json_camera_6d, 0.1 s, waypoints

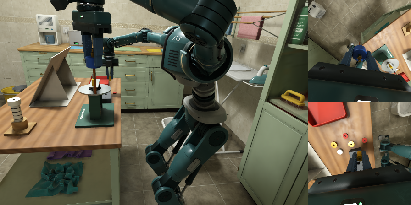R -279 -160 1208, -5 91 40, 98 -3 19, 15. L -165 -116 520, -7 92 40, -73 -32 61, 39. Base. Camera 469, 6 -91 -40
{"right": {"position": [-0.279, -0.160, 1.208], "rotation": [-0.182, -0.404, 0.897, 0.982, -0.030, 0.185], "gripper": 0.015}, "left": {"position": [-0.165, -0.116, 0.520], "rotation": [-0.683, 0.247, -0.688, -0.727, -0.317, 0.609], "gripper": 0.039}, "base": [0.000, 0.000, 0.000]}

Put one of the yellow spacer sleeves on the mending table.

{"right": {"position": [-0.284, -0.128, 1.268], "rotation": [-0.179, -0.402, 0.898, 0.983, -0.029, 0.183], "gripper": 0.000}, "left": {"position": [-0.165, -0.115, 0.520], "rotation": [-0.688, 0.246, -0.683, -0.722, -0.320, 0.613], "gripper": 0.000}, "base": [0.000, 0.000, 0.000]}
